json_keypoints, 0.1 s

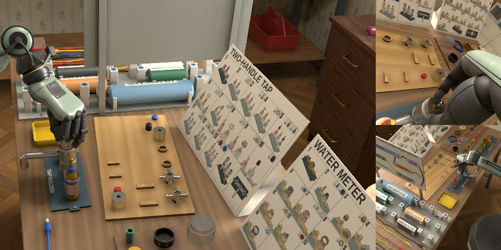R 457 140 134, 0 0 -100, 84 -54 0, 17, tips 18 31 149, 20 80 150, 8 54 76, -13 51 69. Base. Camera 620 -978 929, 10 83 -55, 99 -6 9
{"arm": {"points": [457.3, 140.4, 253.5, 441.8, 150.3, 133.5, 473.1, 130.1, 133.5], "thumb": [18.2, 30.7, 148.6], "index": [20.3, 80.1, 150.0], "middle": [8.0, 54.1, 76.1], "ring": [-13.3, 50.7, 68.7]}, "base": [0.0, 0.0, 0.000]}

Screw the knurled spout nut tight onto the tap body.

{"arm": {"points": [456.7, 139.1, 254.4, 438.0, 144.5, 134.4, 475.7, 133.4, 134.5], "thumb": [19.2, 28.7, 148.6], "index": [20.3, 82.1, 150.0], "middle": [8.0, 53.9, 76.3], "ring": [-13.3, 50.7, 68.9]}, "base": [-0.1, 0.0, 0.000]}
